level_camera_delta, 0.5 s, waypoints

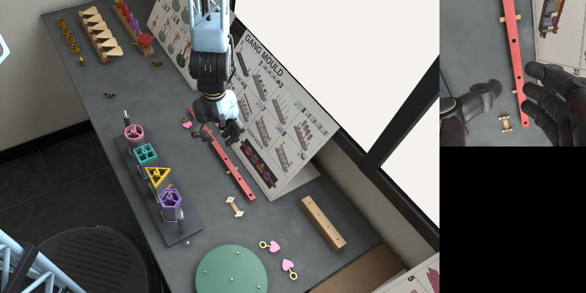R 37 786 590, 10 100 3, 94 -10 32, 27, tips 0 -26 176, 30 24 178, 0 24 178, -30 24 178. Camera 905, 5 82 57, 100 -6 0

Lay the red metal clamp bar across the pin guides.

R511545518500476499501t500500500i500500500m500500500r500499500
